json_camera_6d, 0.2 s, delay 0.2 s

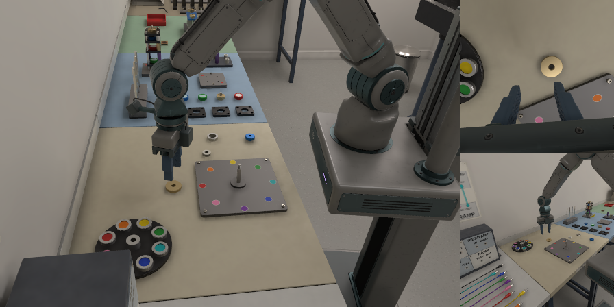R -135 35 897, -5 82 57, 22 -55 81, 44. Base. Camera 1490, 5 -81 -58
{"arm": {"position": [-0.135, 0.035, 0.897], "rotation": [-0.975, -0.166, 0.148, 0.216, -0.552, 0.805], "gripper": 0.044}, "base": [0.000, 0.000, 0.000]}

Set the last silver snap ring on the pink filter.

{"arm": {"position": [-0.104, -0.013, 0.981], "rotation": [-0.937, -0.236, 0.258, 0.347, -0.529, 0.775], "gripper": 0.044}, "base": [0.000, 0.000, 0.000]}
